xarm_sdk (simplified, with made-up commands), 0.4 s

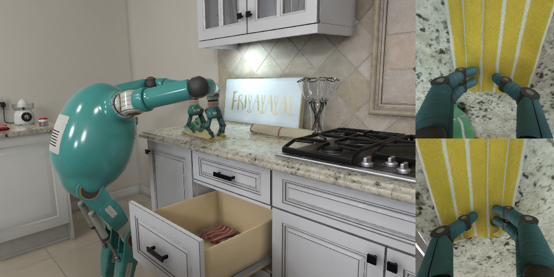R 494 -301 933, 6 -1 -100, 100 -4 6, 25, tips 0 -21 145, 12 21 147, -12 21 147. L 512 -104 932, 6 -2 -100, -99 11 -6, 25, tips 0 21 145, 12 -21 146, -12 -21 146. Base. Camera -569 -1666 1242, 58 79 -19, 80 -60 -3
right.set_servo_cartesian([493.7, -301.1, 932.8, 176.6, 0.4, 87.6])
right.set_gripper_position(169)
right.move_thumb(0.0, -21.2, 145.1)
right.move_index(11.5, 20.7, 146.5)
right.move_middle(-11.5, 21.1, 146.6)
left.set_servo_cartesian([511.6, -103.7, 931.5, -176.7, -0.6, -96.6])
left.set_gripper_position(169)
left.move_thumb(0.0, 21.5, 144.7)
left.move_index(11.5, -20.7, 146.2)
left.move_middle(-11.5, -20.7, 146.0)
base.move(0.0, 0.0, 0.0)

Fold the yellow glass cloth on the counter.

right.set_servo_cartesian([499.4, -301.7, 930.7, 177.5, 0.3, 87.7])
right.set_gripper_position(594)
right.move_thumb(0.0, -62.8, 141.6)
right.move_index(11.5, 42.7, 146.5)
right.move_middle(-11.5, 43.1, 146.6)
left.set_servo_cartesian([517.7, -104.8, 929.4, -177.4, -0.4, -96.6])
left.set_gripper_position(626)
left.move_thumb(0.0, 62.9, 141.5)
left.move_index(11.5, -45.0, 146.2)
left.move_middle(-11.5, -45.9, 146.1)
base.move(-0.1, -0.1, 0.0)
